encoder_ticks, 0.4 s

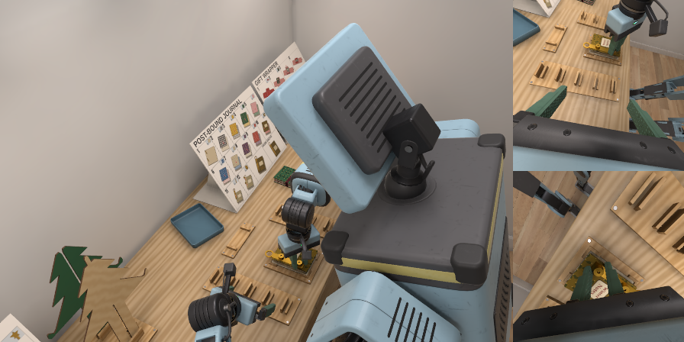R joints 88 35 -99 123 65 -82 -51, 329 -115 45, -1 0 -100, 62 78 -1, 24. L joints 46 46 -41 124 -98 70 -36, 366 105 133, 0 -70 -71, -100 0 1, 110. Torso joints 473. Base. Camera 3 605 1056, 41 -66 -64, -88 -47 -7
3044,2444,918,3443,2790,1114,1473,24,2568,2576,1584,3458,928,2850,1638,110,473,0,0,2048

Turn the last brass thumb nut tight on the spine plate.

3046,2445,919,3444,2791,1113,1497,0,2569,2576,1585,3460,929,2850,1640,110,472,0,0,2048
